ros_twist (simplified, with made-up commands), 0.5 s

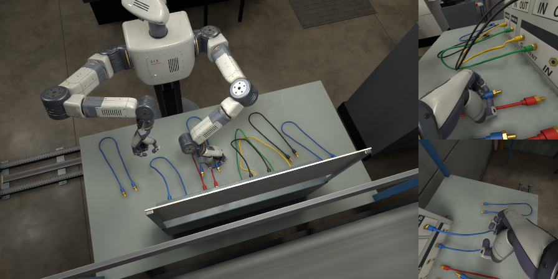R 527 -150 214, 47 34 -81, -5 -91 -41, 14, tips 17 26 107, 17 68 108, 6 43 74, -10 40 66, -21 39 59. L 582 126 -3, 45 7 -89, 16 -99 1, 8, tips 18 -29 106, 18 -58 108, 7 -44 74, -10 -40 66, -22 -39 60. Base. Camera 982 -61 1350, -37 13 -92, 27 96 2

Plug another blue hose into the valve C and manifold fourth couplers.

right_twist: {linear: {x: 0.000, y: 0.000, z: 0.000}, angular: {x: 0.00, y: 0.00, z: 0.00}}
right_gripper: {position: 0.014}
right_thumb: {thumb_x: 0.000, thumb_y: 0.000, thumb_z: 0.000}
right_index: {index_x: 0.000, index_y: 0.000, index_z: 0.000}
right_middle: {middle_x: 0.000, middle_y: 0.000, middle_z: 0.000}
right_ring: {ring_x: 0.000, ring_y: 0.000, ring_z: 0.000}
right_little: {little_x: 0.000, little_y: 0.000, little_z: 0.000}
left_twist: {linear: {x: 0.000, y: 0.000, z: 0.000}, angular: {x: 0.00, y: 0.00, z: 0.00}}
left_gripper: {position: 0.000}
left_thumb: {thumb_x: 0.005, thumb_y: -0.043, thumb_z: -0.019}
left_index: {index_x: 0.008, index_y: 0.034, index_z: -0.024}
left_middle: {middle_x: 0.000, middle_y: 0.000, middle_z: -0.006}
left_ring: {ring_x: 0.000, ring_y: 0.000, ring_z: -0.006}
left_little: {little_x: 0.002, little_y: 0.000, little_z: -0.006}
cmd_vel: {linear: {x: 0.000, y: 0.000}, angular: {z: 0.000}}
